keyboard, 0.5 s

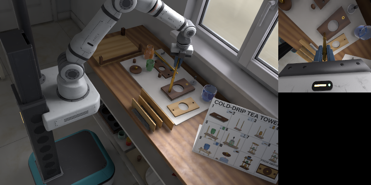R 310 876 1087, 0 100 0, 100 0 -2, 12. Base. Camera 1884, 8 71 69, 99 -11 0

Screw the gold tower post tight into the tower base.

> r1 e1 z25
